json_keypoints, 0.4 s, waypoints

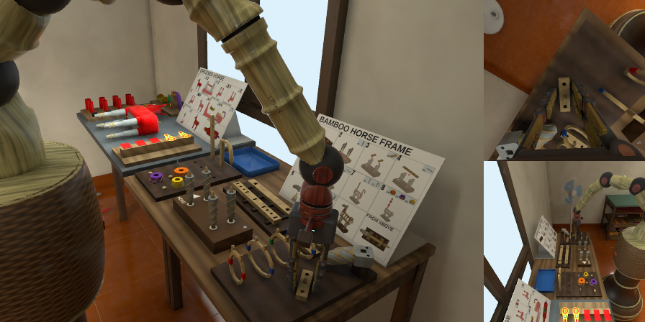R 544 -390 766, 0 1 -100, -63 77 1, 36. Base. Camera 109 -818 1320, 48 77 -42, 86 -52 2
{"arm": {"points": [544.6, -391.4, 885.6, 561.7, -412.2, 765.4, 526.3, -368.8, 765.9]}, "base": [0.0, 0.0, 0.000]}

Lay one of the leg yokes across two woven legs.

{"arm": {"points": [544.5, -390.2, 880.6, 550.5, -397.4, 760.6, 537.8, -381.8, 760.7]}, "base": [0.0, -0.1, 0.000]}
